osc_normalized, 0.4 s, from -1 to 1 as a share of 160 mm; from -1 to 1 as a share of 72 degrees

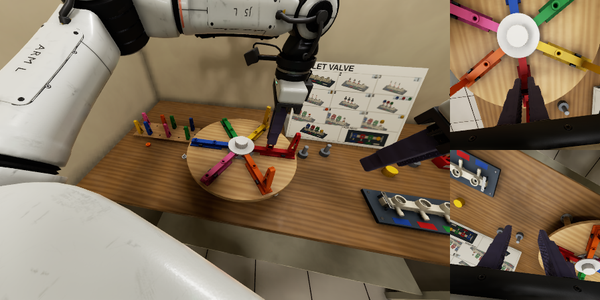R 433 -138 235, 36 10 -93, -55 83 -12, 50. L 485 71 163, -1 0 -100, 95 31 -1, 11. Base. Head 28 46. Camera 141 38 443, 61 33 -72, 47 -88 0

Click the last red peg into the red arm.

[0.000, 0.000, 0.000, 0.000, 0.000, 0.000, 0.22, -0.003, -0.002, 0.001, -0.002, -0.006, 0.000, 0.54, 0.000, 0.000, 0.000, 0.000, 0.000]
